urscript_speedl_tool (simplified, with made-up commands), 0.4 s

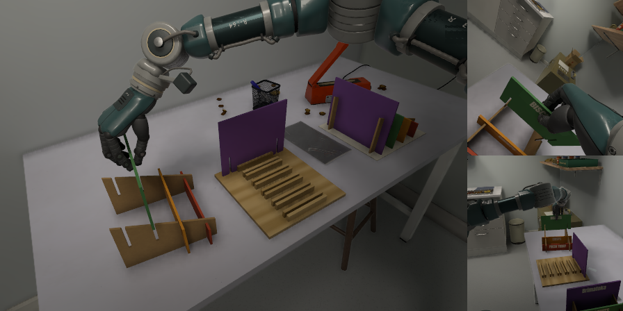R -207 346 442, -5 100 -2, -82 -5 -57, 1, tips 16 39 124, 22 55 126, 5 54 125, -12 50 121, -28 51 109. Base. Camera 544, -2 61 79, 100 4 0

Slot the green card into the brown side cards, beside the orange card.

speedl(in_tool([0.003, -0.003, 0.020, -0.02, 0.00, 0.00]), a=5)
rq_move(255)
set_thumb([0.000, 0.000, 0.000])
set_index([0.000, 0.000, 0.000])
set_middle([0.000, 0.000, 0.000])
set_ring([0.000, 0.000, 0.000])
set_little([0.000, 0.000, 0.000])
set_base([0.000, 0.000, 0.000])
